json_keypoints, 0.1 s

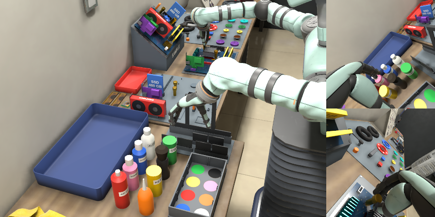R 605 -464 63, 0 1 -100, -11 -99 0, 12, tips 5 26 104, 21 49 105, 5 52 105. L 425 407 233, -6 0 -100, -100 -1 6, 81, tips 13 10 103, 18 -89 104, 3 -90 105. Base. Camera 215 1151 841, 30 -76 -58, -94 -34 -4
{"right": {"points": [605.3, -464.4, 183.3, 607.0, -447.9, 63.4, 603.5, -479.7, 63.2], "thumb": [5.4, 25.9, 103.6], "index": [20.6, 48.7, 104.9], "middle": [5.4, 52.4, 105.1]}, "left": {"points": [432.1, 407.1, 353.2, 374.7, 406.8, 236.4, 475.1, 407.3, 230.4], "thumb": [12.7, 10.3, 103.3], "index": [17.8, -89.0, 104.3], "middle": [3.4, -89.5, 105.2]}, "base": [0.0, 0.0, 0.000]}

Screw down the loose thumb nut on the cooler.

{"right": {"points": [605.8, -463.9, 184.3, 608.0, -446.4, 64.3, 603.1, -481.7, 64.4], "thumb": [6.4, 23.9, 103.6], "index": [20.6, 50.6, 104.9], "middle": [5.4, 55.2, 105.0]}, "left": {"points": [432.1, 407.3, 353.2, 374.7, 406.9, 236.4, 475.2, 407.5, 230.4]}, "base": [0.1, 0.1, 0.001]}
